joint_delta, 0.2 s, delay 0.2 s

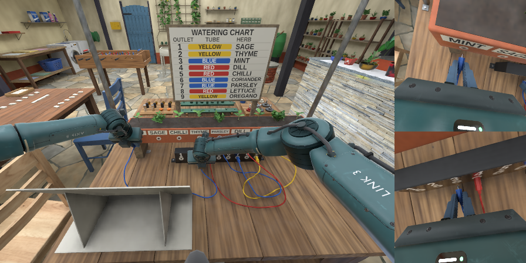R joints 86 2 -123 62 70 -47 76, 617 -17 43, 49 1 -87, 3 -100 1, 13. L joints 88 42 -104 78 -110 54 -133, 640 272 138, 48 2 -87, 2 -100 -1, 13. Torso joints 483. Base. Head 0 35. Camera 117 0 578, 82 0 -58, 0 -100 0

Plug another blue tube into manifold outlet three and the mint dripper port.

R480483514435521509454487 L499498500496502499498487 B500500500
